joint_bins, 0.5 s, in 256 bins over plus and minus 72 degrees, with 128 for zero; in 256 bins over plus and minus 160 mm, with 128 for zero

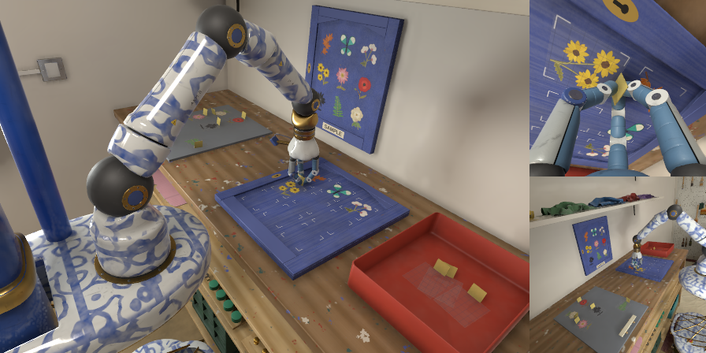R joints -10 40 -3 93 2 44 6, 582 77 35, 7 1 -100, 100 1 7, 0, tips 0 -8 146, 6 4 147, -6 4 146. Torso joints 494. Base. Camera -36 -562 593, 51 68 -53, 81 -58 3

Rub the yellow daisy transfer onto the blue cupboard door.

118 114 120 164 123 75 136 39 128 132 124 122 125 121 134 124 122 128 128 128 128
